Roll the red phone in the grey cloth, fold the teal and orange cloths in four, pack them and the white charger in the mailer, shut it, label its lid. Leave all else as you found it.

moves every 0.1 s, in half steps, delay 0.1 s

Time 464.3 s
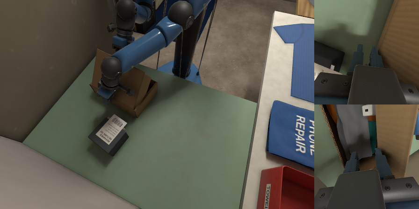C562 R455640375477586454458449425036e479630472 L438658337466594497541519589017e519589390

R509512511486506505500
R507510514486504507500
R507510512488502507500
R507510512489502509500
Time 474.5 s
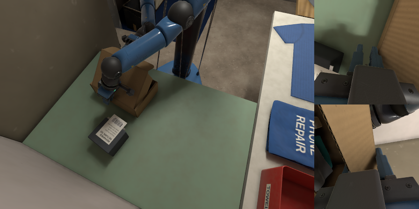C562 R454630372447503415498400498039e480629502 L438658338466594497541518589018e519590390

hold
R500502498500500500497
hold
R500502500502500498497
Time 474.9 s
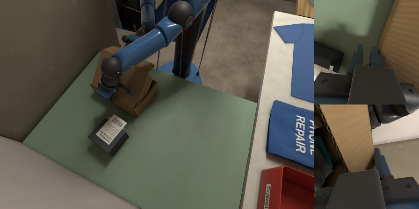C562 R454630372447503415498400497034e480629502 L438658338466594497541518589018e519590390

hold
R498502498500500500497
hold
hold
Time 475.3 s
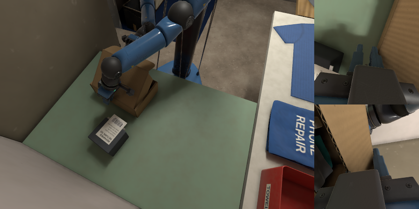C562 R454630372447503415498400497028e480629502 L438658338465594497541518589018e519590390

R500500500502500500497
R502500504
R505502508500500498497
R509502513500502498500
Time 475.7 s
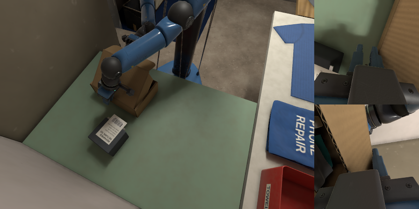C562 R454630373447504415498400497023e480629502 L438658338466594497541518589018e519590390

R511502515502502500497
R511502517502500500500
R511504517502500498497
R511504517504500498500
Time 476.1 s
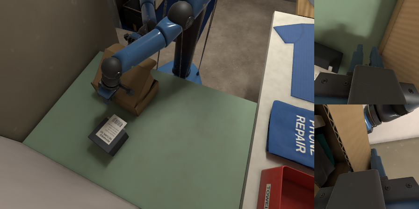C562 R456631376446505416497400496018e479629504 L438659338466594497541518589018e519590390

R511506517504500498497
R511508517504500498500
R511508515506500496497
R509506511
